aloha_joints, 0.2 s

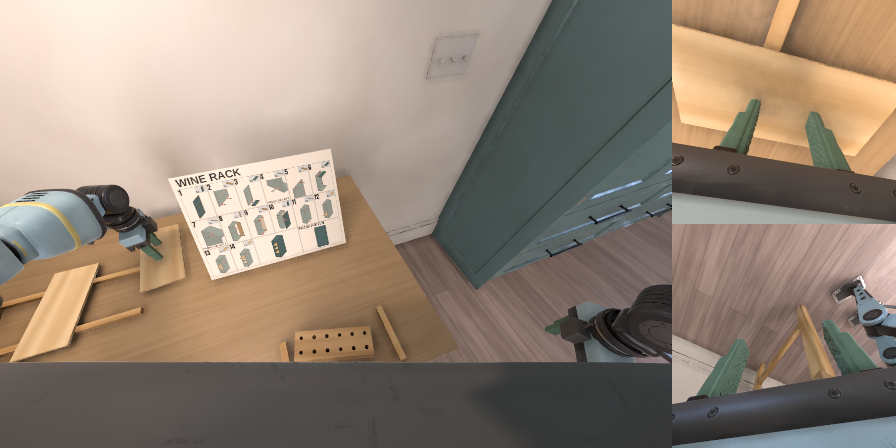R joints 86 100 -99 130 71 -63 -30, 252 -455 92, 0 0 -100, -90 43 0, 80. L joints 87 52 -88 48 90 -69 -64, 538 551 39, 0 0 -100, 86 50 0, 50. Torso joints 462. Base. Head 0 50. Camera 155 0 615, 64 0 -77, 0 -100 0
[1.519, 0.914, -1.531, 0.838, 1.573, -1.212, -1.125, 0.45, 1.496, 1.751, -1.729, 2.277, 1.238, -1.100, -0.524, 0.72, 0.462, 0.000, 0.000, 0.000, 0.001, 0.873]

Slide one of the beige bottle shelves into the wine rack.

[1.493, 0.888, -1.524, 0.799, 1.574, -1.188, -1.140, 0.45, 1.496, 1.751, -1.729, 2.277, 1.238, -1.100, -0.524, 0.72, 0.462, 0.000, 0.000, 0.000, 0.001, 0.873]
